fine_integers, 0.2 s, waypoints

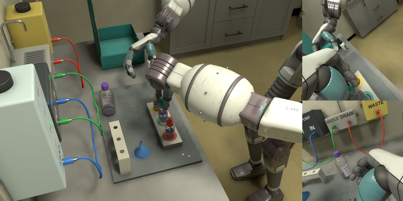R 647 -129 129, 19 74 -64, 97 -24 1, 48, tips 21 24 153, 30 92 154, 6 92 154. L 617 65 133, 0 0 -100, 19 98 0, 13, tips 22 -39 153, 30 -70 154, 5 -75 155. Base. Camera 890 853 901, -20 -71 -67, -96 29 -2
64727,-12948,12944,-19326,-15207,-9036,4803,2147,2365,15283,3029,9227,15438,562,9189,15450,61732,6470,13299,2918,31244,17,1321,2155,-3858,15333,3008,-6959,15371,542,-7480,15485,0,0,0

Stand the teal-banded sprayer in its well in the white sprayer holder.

64723,-12953,12942,-19325,-15205,-9035,4828,2128,2352,15282,3032,9211,15436,559,9183,15454,61779,6159,13000,2916,31242,23,38,2061,-4224,15236,3005,-6954,15408,572,-7086,15345,5,-13,-1
